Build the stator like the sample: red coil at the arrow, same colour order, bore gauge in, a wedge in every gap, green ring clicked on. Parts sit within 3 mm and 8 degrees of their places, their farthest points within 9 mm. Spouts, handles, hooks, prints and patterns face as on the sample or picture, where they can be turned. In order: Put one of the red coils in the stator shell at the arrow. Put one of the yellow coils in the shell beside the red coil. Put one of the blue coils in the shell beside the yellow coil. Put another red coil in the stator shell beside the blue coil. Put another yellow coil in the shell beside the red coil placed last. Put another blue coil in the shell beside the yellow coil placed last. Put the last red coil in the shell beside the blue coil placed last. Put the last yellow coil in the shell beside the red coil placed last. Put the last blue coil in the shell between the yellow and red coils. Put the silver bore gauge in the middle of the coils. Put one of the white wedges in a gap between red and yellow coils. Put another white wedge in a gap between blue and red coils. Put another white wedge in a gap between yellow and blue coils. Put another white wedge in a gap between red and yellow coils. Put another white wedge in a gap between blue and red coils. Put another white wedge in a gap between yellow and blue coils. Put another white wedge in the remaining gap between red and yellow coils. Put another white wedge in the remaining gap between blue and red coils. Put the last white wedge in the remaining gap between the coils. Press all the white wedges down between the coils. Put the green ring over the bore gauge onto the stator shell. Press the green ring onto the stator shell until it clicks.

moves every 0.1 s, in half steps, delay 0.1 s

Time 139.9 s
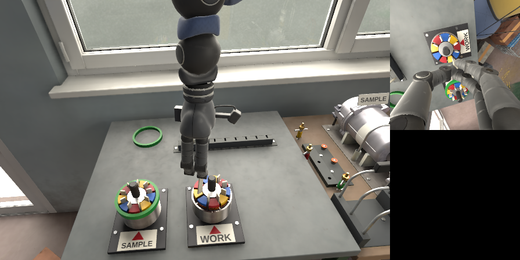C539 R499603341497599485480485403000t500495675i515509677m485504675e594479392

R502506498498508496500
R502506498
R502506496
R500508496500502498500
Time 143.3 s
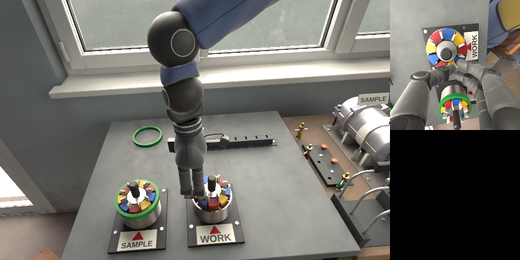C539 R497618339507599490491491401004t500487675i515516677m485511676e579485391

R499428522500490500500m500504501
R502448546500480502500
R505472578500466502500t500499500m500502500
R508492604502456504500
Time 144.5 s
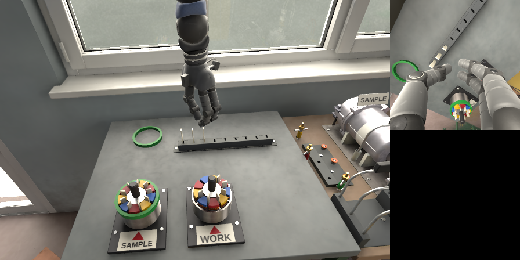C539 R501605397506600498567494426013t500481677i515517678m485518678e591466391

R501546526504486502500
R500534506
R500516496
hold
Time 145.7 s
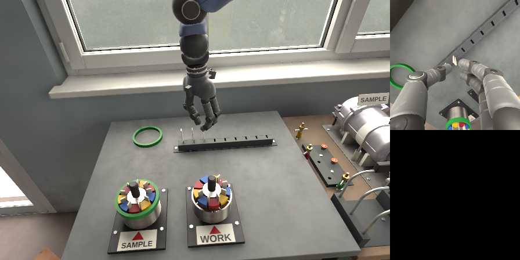C539 R501619405506600500575496434013t500481677i515517678m485518678e587475392

R500524496t500505500i500495500
R500520498t500505500i500495500m500496500
R498512498t500505500i500495500m500496500
R498506496t500505500i500495500m500496500
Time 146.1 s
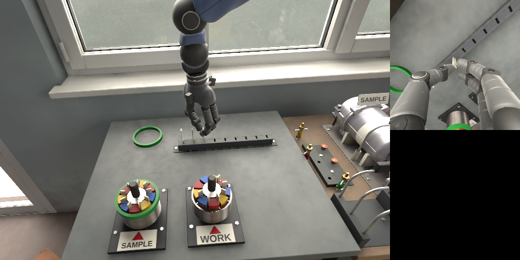C539 R501625404506600500575496434002t500488677i515512678m485513678e586478392

R500500496i500496500m500496500
Rt500500499i500499500m500496500
Rt500505498i500496498m500498499
Rt500513493i500490495m500492496
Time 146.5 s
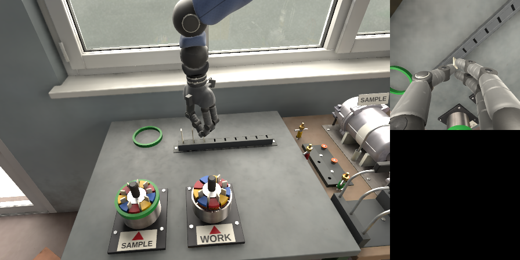C539 R501625404506600500575496434000t500490677i515509679m485508678e586478392

Rt500521489i500484492m500487493
R498494498t500521488i500482491m500486493
R498480498t500519489i500482491e498486500
R500460496500502500500t500519490
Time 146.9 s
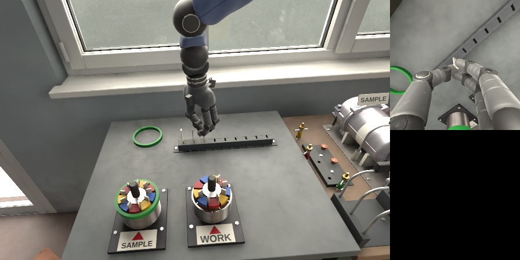C539 R501625404506600500575496434000t500494675i515508678m485504675e586477392

R498428492500504502500
R497404484500510502500t500518490i500482491
R499396466500528502500i500481491
R498402446498544502500e536462499
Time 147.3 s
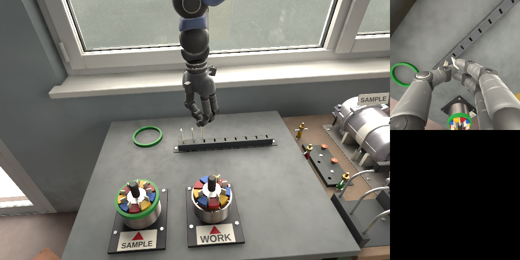C539 R501609402504600500571497429000t500495675i515508677m485504675e593467392

R497428428498560504500e532480499
R497458416496572504500
R497482408494578504500
R497494410494578504500
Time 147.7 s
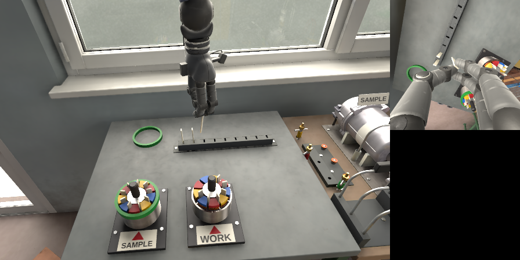C539 R500595387500600498531498405000t500495675i515508677m485504675e600466392

R497498410492578504500e522530503
R497500410490576502500
R497498408490576502500
R497500408490578502500
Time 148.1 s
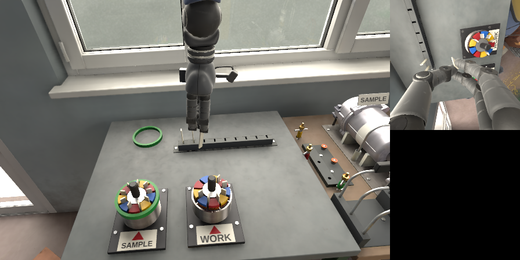C539 R499595367495600494474493404000t500495675i515508677m485504675e604472392

R497498414490574502500e512530502
R499498422490566500500e508526502
R498506440490550500500e508526502
R499524462492532500500
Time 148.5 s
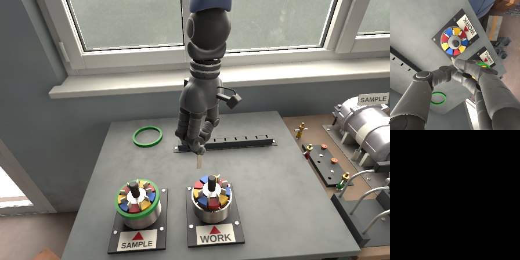C539 R499595352490599492433488427000t500495675i515508677m485504675e604477393

R499532482496516500500
R500536492
R500526496
hold
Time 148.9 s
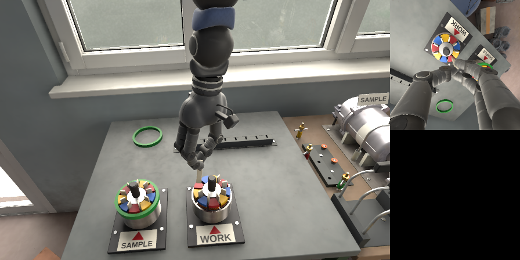C539 R499603347489599490422485439000t500495675i515508677m485504675e604484393

hold
hold
R502500498498506502500t500517491i500480490
R502502498494512504500
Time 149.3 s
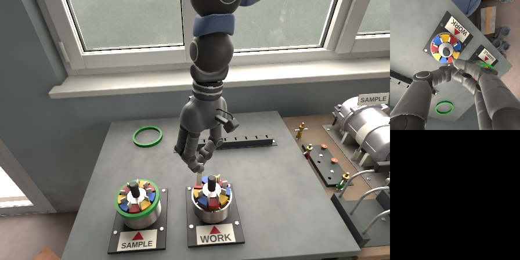C539 R499603347488599490422485439000t500495675i515508677m485504675e605484393

R504504498
R502506496498504500500
R496508496
R494510496500500496500
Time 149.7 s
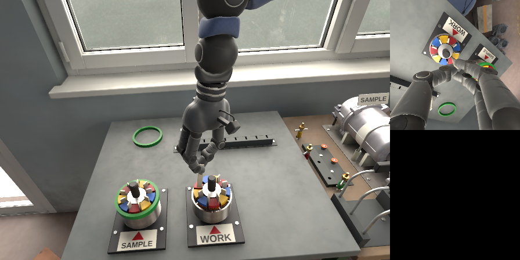C539 R500605346486598488419482444000t500495675i515508677m485504675e607487393

R490514498500500490500
R486514499499500484500
R490508498500500488500
hold
